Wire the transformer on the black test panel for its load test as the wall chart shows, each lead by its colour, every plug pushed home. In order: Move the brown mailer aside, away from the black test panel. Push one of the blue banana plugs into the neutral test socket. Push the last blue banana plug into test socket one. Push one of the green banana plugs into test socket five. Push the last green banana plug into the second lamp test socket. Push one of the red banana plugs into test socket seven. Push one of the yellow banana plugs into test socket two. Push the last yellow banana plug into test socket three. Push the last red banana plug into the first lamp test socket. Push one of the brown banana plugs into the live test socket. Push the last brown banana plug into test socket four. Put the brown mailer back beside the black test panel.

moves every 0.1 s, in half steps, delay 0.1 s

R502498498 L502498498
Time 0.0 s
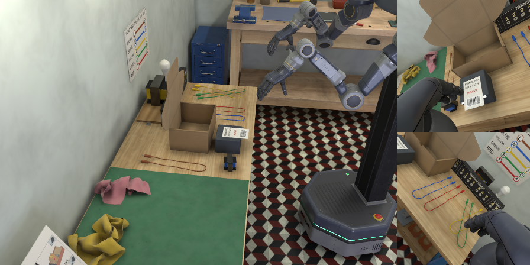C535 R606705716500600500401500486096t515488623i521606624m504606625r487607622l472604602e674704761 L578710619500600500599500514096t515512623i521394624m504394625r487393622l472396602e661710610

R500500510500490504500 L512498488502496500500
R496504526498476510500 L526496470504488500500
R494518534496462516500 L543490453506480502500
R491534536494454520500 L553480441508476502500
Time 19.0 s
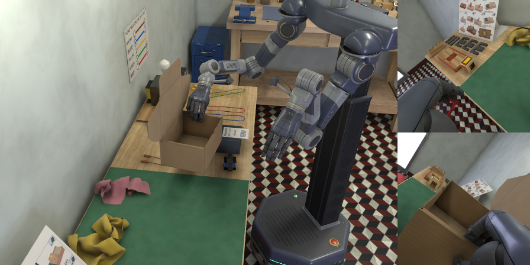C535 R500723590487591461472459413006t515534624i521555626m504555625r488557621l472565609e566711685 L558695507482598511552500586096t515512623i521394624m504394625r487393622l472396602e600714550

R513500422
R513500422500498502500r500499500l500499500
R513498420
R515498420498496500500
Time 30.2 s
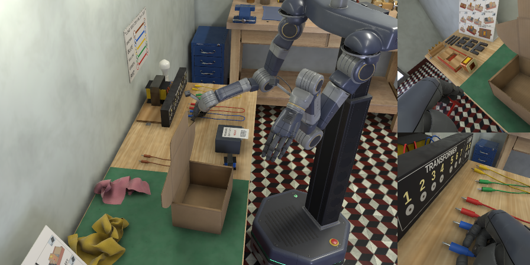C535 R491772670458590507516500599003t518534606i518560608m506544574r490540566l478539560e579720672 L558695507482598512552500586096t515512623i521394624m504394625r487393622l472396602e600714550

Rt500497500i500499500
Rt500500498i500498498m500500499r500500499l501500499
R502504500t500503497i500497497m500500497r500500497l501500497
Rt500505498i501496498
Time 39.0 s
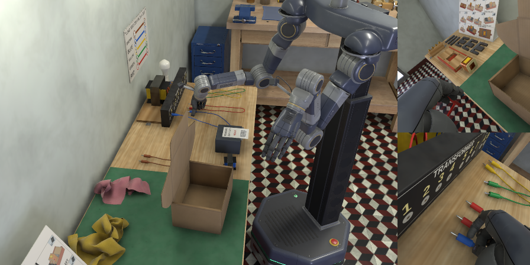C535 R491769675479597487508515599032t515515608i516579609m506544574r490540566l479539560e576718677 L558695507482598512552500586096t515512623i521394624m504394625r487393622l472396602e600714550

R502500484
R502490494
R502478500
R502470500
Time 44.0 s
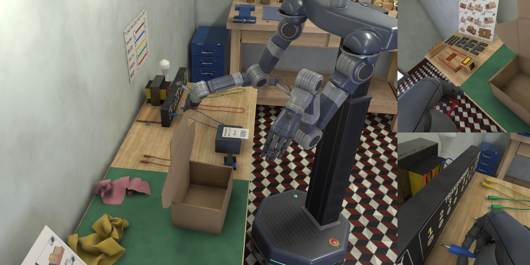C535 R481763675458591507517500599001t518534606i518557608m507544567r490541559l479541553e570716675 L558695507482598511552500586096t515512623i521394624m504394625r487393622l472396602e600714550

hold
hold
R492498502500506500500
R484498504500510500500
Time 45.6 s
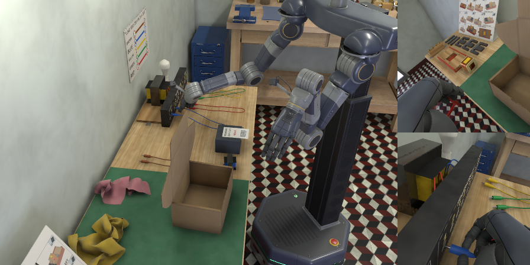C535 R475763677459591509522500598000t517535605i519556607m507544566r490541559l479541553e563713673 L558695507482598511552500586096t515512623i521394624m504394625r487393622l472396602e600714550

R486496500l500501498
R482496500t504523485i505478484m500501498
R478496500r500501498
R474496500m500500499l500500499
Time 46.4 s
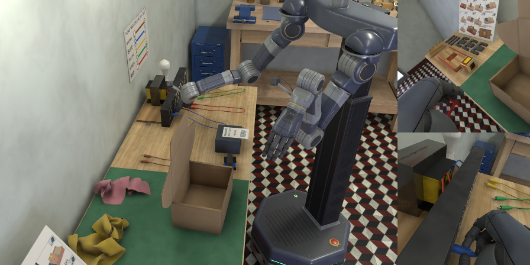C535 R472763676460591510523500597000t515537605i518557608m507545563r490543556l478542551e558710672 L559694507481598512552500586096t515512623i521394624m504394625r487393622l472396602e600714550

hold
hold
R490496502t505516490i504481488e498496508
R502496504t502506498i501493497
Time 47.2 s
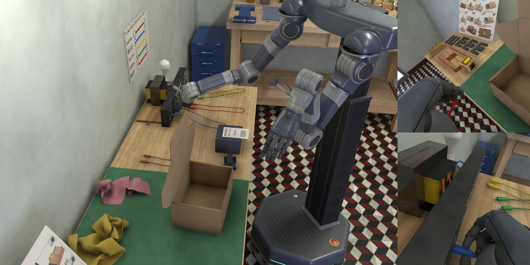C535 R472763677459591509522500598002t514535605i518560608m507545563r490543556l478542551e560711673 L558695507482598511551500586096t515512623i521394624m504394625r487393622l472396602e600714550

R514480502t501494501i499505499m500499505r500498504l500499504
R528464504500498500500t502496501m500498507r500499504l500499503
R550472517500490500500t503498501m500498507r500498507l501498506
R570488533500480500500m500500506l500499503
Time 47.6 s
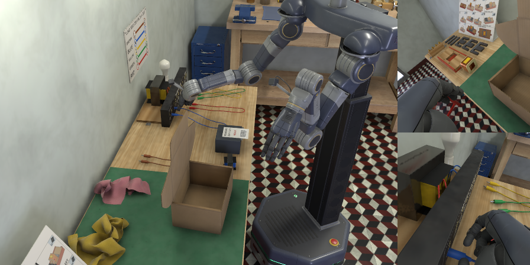C535 R476758678458591508520500598009t515529606i518564607m507543569r490541559l478541554e567714676 L558695507482598511552500586096t515512623i521394624m504394625r487393622l472396602e600714550

R569496555500476500500i500499500r500500504l500500503
R561500573500476500500m500501503r500500502l500500502e606532500
R555500583500474500500r500500502
R549500585500474500500
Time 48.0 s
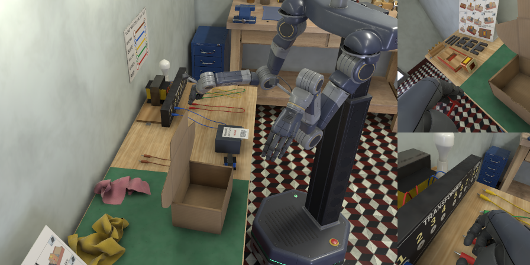C535 R490758691458591500502501600009t517529606i518564607m507543574r490541564l478540558e591722675 L558695507482598511552500586096t515512623i521394624m504394625r487393622l472396602e600714550

R547502587502476500500r500500501l501500501
R547506583502476500500r500500501
R543518567502478502500
R535530551500482502500
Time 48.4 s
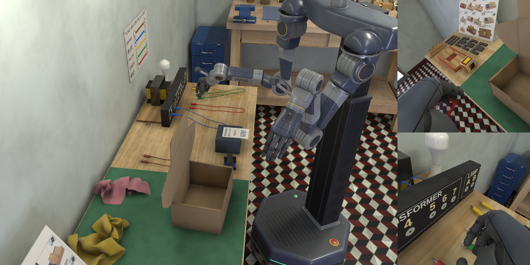C535 R498759707459591493485501599009t517530606i518564607m507543574r490541566l479540559e600724667 L558695507482598511552500586096t515512623i521394624m504394625r487393622l472396602e600714550

R524534532500488500500
R516532520502494498500
R510520510
R506506502500500500500
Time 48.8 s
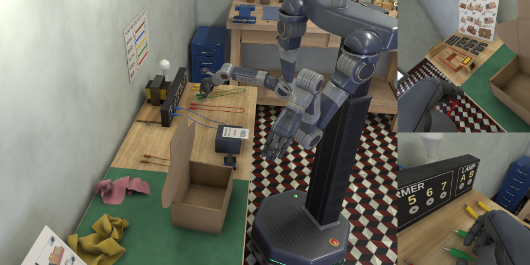C535 R504766715460591490475500597009t517530606i518564607m507544574r490540566l479540559e603724662 L558695507482598511552500586096t515512623i521394624m504394625r487393622l472396602e600714550

hold
hold
R496510500
R492522502
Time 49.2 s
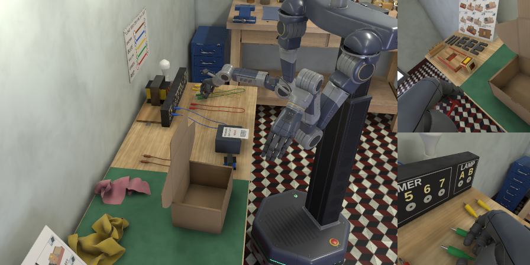C535 R504767715459591490475500597009t517530606i518564607m507544574r490540566l479540559e603724662 L558695507482598511552500586096t515512623i521394624m504394625r487393622l472396602e600714550

R496526502500500502500
R500522500
R504512498
R502504500
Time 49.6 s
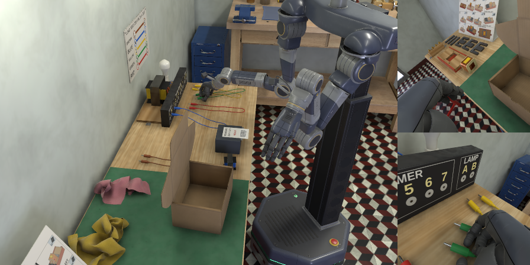C535 R503772715459590490475500597009t517530606i518564607m507544574r490540566l479540559e603724662 L558695507482598511552500586096t515512623i521394624m504394625r487393622l472396602e600714550

hold
Rt500500501
hold
Rt500505501i500496501
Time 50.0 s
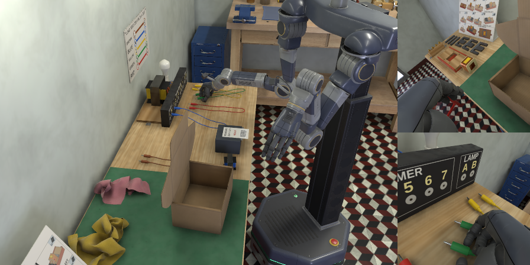C535 R503772715459590490475500597009t517530606i518564607m507544574r490540566l479540559e603724662 L558695507482598511552500586096t515512623i521394624m504394625r487393622l472396602e600714550

Rt500505500
R502502500i501495500
Ri501495500
Rt500501500i501495500
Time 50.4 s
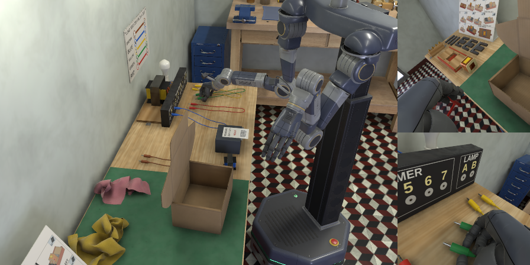C535 R503772715458590490475500597003t518534606i518560608m507544574r490540566l479540559e603724662 L558695507482598511552500586096t515512623i521394624m504394625r487393622l472396602e600714550

Rt500498499i500499499
Rt500501499i500498498m500500499r500500499l500500499
Rt500504497i500496497m500500497r500500497l500500497
R502494498
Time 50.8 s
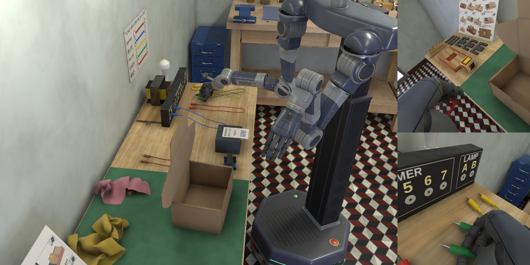C535 R503772715459590490475500597003t518533606i519558607m507544574r490540566l479540559e603724662 L558695507482598511552500586096t515512623i521394624m504394625r487393622l472396602e600714550

R502486500t500505498i501495498m500500497r500500497
R500472500t500503500i500496499m500500497r500500497l501501498
R500458500t500501501i500498500m500500497l501501498
R492454500500510500500t500501500m500500497r500500497l500501498
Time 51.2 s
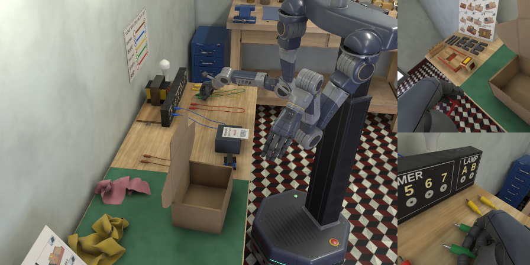C535 R503768715459590490475500597001t517535606i518557608m507544569r490540561l479540555e603724662 L558695507482598511552500586096t515512623i521394624m504394625r487393622l472396602e600714550

R480462498500522500500m500500497r500501498
R470474498500530500500t501503499i501497499
R462484497500534500500
R460494497500534500500t501504498i501496498
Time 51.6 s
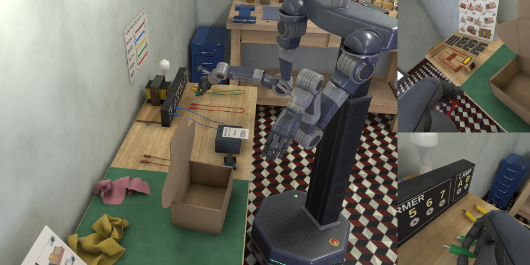C535 R499761715458590495489500599001t517534606i518557608m507544566r490541559l478541554e599724669 L558695507482598511552500586096t515512623i521394624m504394625r487393622l472396602e600714550

R460504495500534500500i500495498r500501499l500500499
R464508495500526500500t500505498m500501498r500501498l500500498
R470510498500516500500t500503499i500497499m500501499
R482508500r499500500l501500500
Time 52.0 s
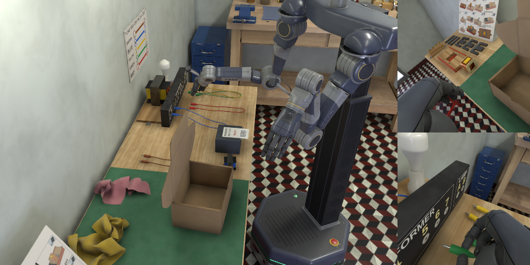C535 R490762714458591506513499599001t518534606i518557608m507544566r490542558l478541553e587720680 L558695507482598511552500586096t515512623i521394624m504394625r487393622l472396602e600714550

Rm500500501
Rr500500501
Rm500499502r500500501l500500501
hold
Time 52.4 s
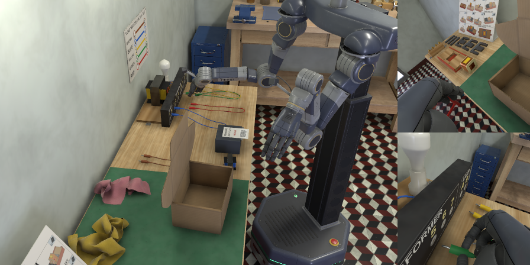C535 R487763714458591507516500599001t518534606i518557609m507544566r490542558l479541553e583719681 L558695507482598511552500586096t515512623i521394624m504394625r487393622l472396602e600714550

hold
R494500500500510500500
R486500502500518500500
R484500502500512500500
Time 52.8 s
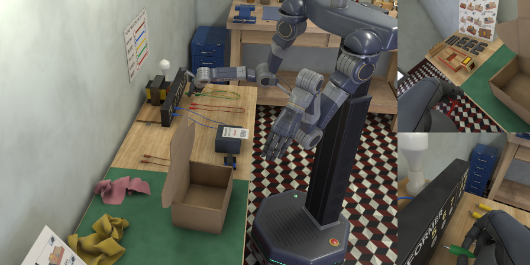C535 R485763715459591510522500597001t518534606i518557609m507544567r490542559l478541554e579718682 L558695507482598511552500586096t515512623i521394624m504394625r487393622l472396602e600714550

R488498502
R490496502
R490498502
R494498502
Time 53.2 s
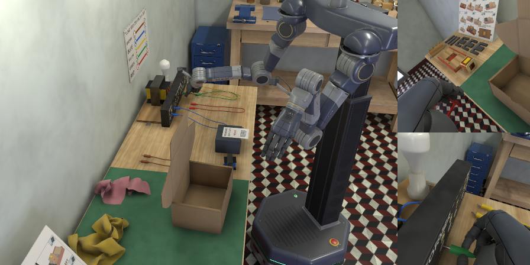C535 R483763715459591510524500597001t518534606i518557609m507544567r490542559l478541554e576717683 L558695507482598511552500586096t515512623i521394624m504394625r487393622l472396602e600714550

hold
Ri501496498
Rt502504498i501495497m500501499r500500499l501500499
Rm500501498r500500498
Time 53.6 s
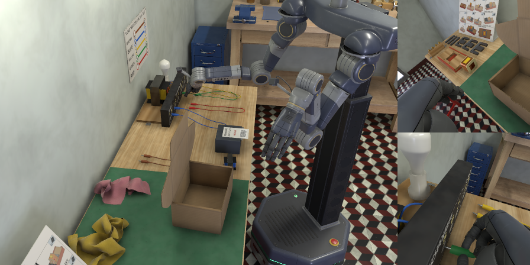C535 R482763715459591510524500597001t517535606i518557608m507544567r490542559l478541554e575716683 L558695507482598511552500586096t515512623i521394624m504394625r487393622l472396602e600714550

Rt502505498i501494497m500500497r500501498l500501498
Rt502510495i502490494m500500499l500500499
R498498500t503518490i504483489
R494498500t504524485i505479484
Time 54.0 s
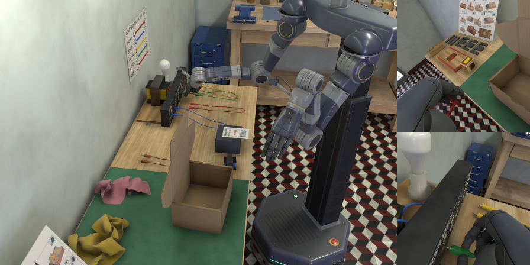C535 R482763715459591510524500597000t517535606i519556608m507544565r490543557l478541552e575716683 L558695507482598511552500586096t515512623i521394624m504394625r487393622l472396602e600714550

R488496500m500501499
R482496500t504524485i505478484r500500499l500501499
R476496500500500502500
R476494500i505478483m500500499
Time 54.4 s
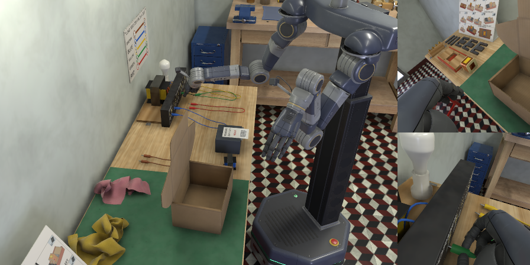C535 R480764715460591510525500597000t516536606i518557608m507545564r490543557l478542551e573715683 L558695507482598511552500586096t515512623i521394624m504394625r487393622l472396602e600714550

R472492500
R470492500
R468494500
R474494498
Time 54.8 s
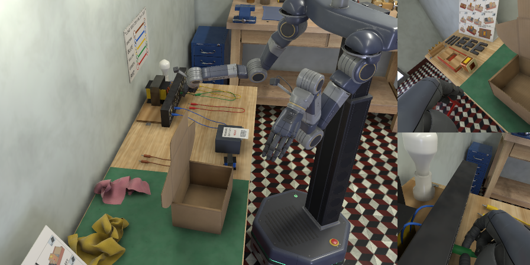C535 R479763715460591511526500597000t514537605i518557608m507545563r490543556l478542551e570713684 L559694507481598512552500586096t515512623i521394624m504394625r487393622l472396602e600714550

R474494498
hold
hold
R476496498
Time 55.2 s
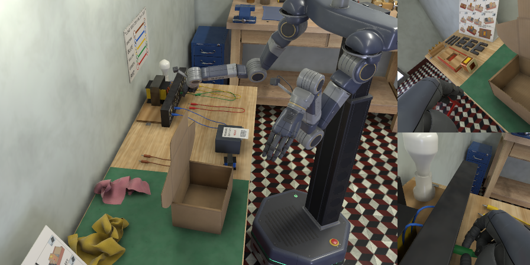C535 R478763716460591511526500597000t514537605i518557608m507545563r490543556l478542551e570713684 L559694507481598511552500586096t515512623i521394624m504394625r487393622l472396602e600714550

hold
Rt507521487i505477484
R484496500t503511494i502488493
R498498502t500499500i500499500
R504498502t500498500i500501500
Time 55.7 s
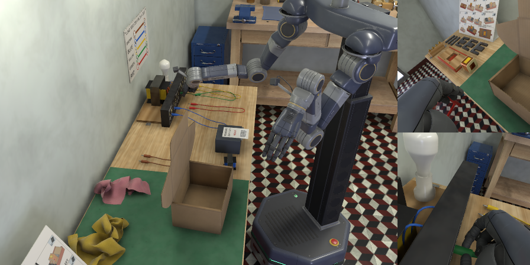C535 R478763716459591510525500597000t513537605i518557608m507545563r490543556l478542551e570714684 L559694507481598511552500586096t515512623i521394624m504394625r487393622l472396602e600714550

Rt500497501i500503500
R502500500t500496500i499503499
Rt501494500i499506499m500499503r500499502l500499502
R510486500t503496501m500500506r500497504l501498503
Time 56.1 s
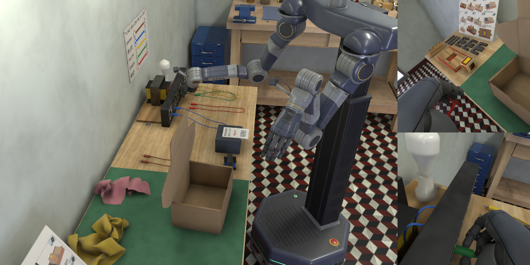C535 R478763716459590510524500597005t513533605i518561608m507545563r490543556l478542551e572714683 L558695507482598511551500586096t515512623i521394624m504394625r487393622l472396602e600714550

R518468498500498500500t504498501i500503500m500500506r500498506l501498506e516504506
R532468500500488500500m499500506r500499504l501499503e538512505
R544480505500476500500i500499500m499499505
R552492511500468500500m500499504r500500502l500500502
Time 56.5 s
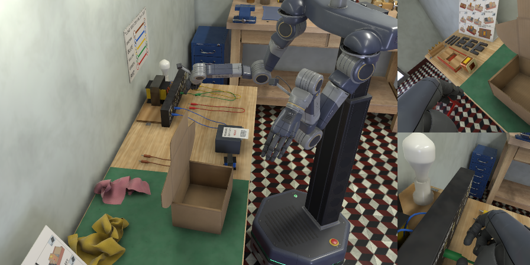C535 R483758716458591507518500598010t517530606i518565608m506544571r490540562l479540556e577716684 L558695507482598511552500586096t515512623i521394624m504394625r487393622l472396602e600714550

R552498519500466500500m500500502
R546500529500466500500m500500502r500500502
R537504535500466500500m500500501r500500502l500500502
R533514534500466500500r500500502
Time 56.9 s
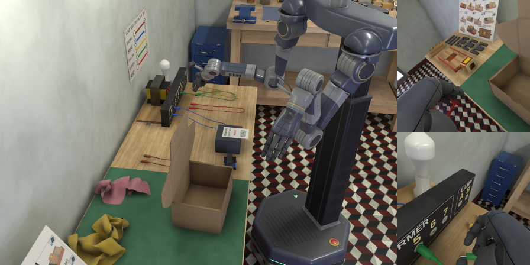C535 R493758721458591496492501600009t517530606i518564608m506543574r490540564l478539558e592721679 L558695507482598511552500586096t515512623i521394624m504394625r487393622l472396602e600714550

R532526528500466500500
R528532520502472500500
R524532512502478500500l501500500e510506476
R516522506500486500500e502504480
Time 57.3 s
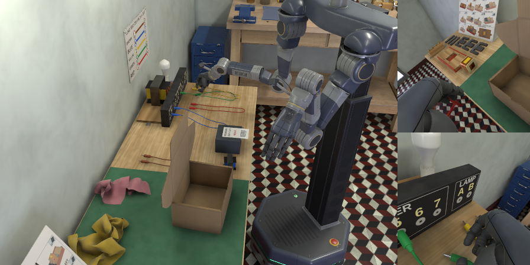C535 R500765726460591486468500595009t517530606i518564608m506543574r490540566l478539559e599723672 L558695507482598511552500586096t515512623i521394624m504394625r487393622l472396602e600714550

R508510502500494500500
hold
hold
R502500500
R498510498
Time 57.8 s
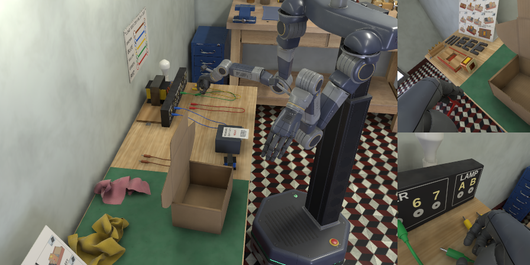C535 R501766727461591485466500594009t517530606i518564608m506543574r490540566l479539559e599723671 L558695507482598511552500586096t515512623i521394624m504394625r487393622l472396602e600714550

R496522498500498502500
R498526500
R500522500
R502512500
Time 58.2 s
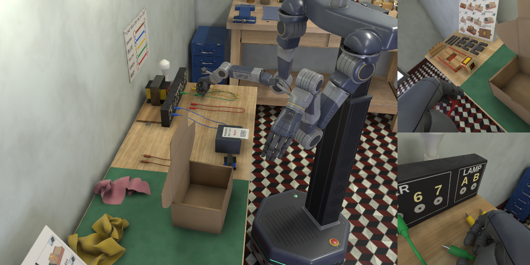C535 R500771726460590485465500594009t517530606i518564608m506543574r490540566l479539559e599723671 L558695507482598511552500586096t515512623i521394624m504394625r487393622l472396602e600714550

hold
hold
hold
Rt500504500i500496500
